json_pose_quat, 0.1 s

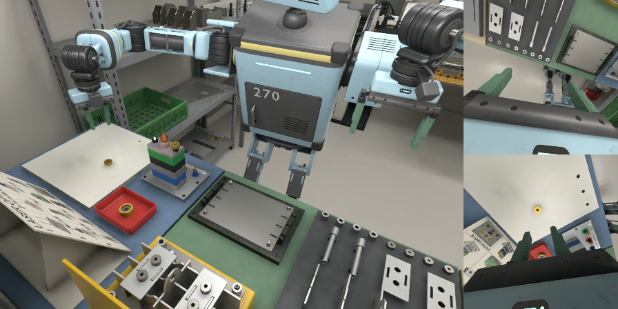R 431 -500 178, 0 0 -100, -90 43 0, 39. L 371 290 342, 0 0 -100, 0 -100 0, 110. Base. Camera 950 191 648, -73 -31 -61, -42 91 3
{"right": {"position": [0.431, -0.500, 0.178], "rotation": [0.000, -0.536, 0.844, -0.001], "gripper": 0.039}, "left": {"position": [0.371, 0.290, 0.342], "rotation": [0.001, 1.000, 0.000, 0.001], "gripper": 0.110}, "base": [0.000, 0.000, 0.000]}

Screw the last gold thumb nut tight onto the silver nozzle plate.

{"right": {"position": [0.433, -0.516, 0.146], "rotation": [0.000, -0.703, 0.711, -0.001]}}
